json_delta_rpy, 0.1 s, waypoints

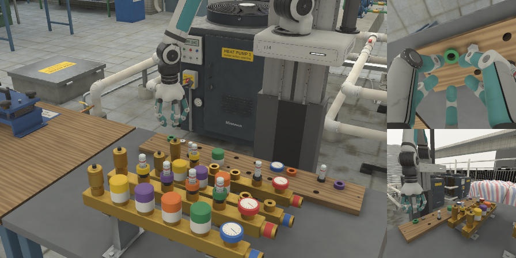R 456 -298 103, 1 0 -100, 95 32 1, 43, tips 0 -29 146, 28 -9 147, 17 24 147, -17 24 147, -28 -9 147. Base. Camera 1520 390 712, -78 -43 -45, -49 87 0

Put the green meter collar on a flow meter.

{"arm": {"position": {"x": 0.1, "y": 0.1, "z": 0.2}, "rotation": {"roll": -0.2, "pitch": 0.0, "yaw": 0.6}, "thumb": {"thumb_x": 0.0, "thumb_y": 0.7, "thumb_z": -0.1}, "index": {"index_x": -0.3, "index_y": -0.1, "index_z": 0.0}, "middle": {"middle_x": -0.2, "middle_y": -0.4, "middle_z": 0.0}, "ring": {"ring_x": 0.7, "ring_y": -0.5, "ring_z": 0.0}, "little": {"little_x": 0.7, "little_y": -0.4, "little_z": -0.6}}, "base": {"forward": -0.4, "left": 0.6, "turn_left": 0.0}}
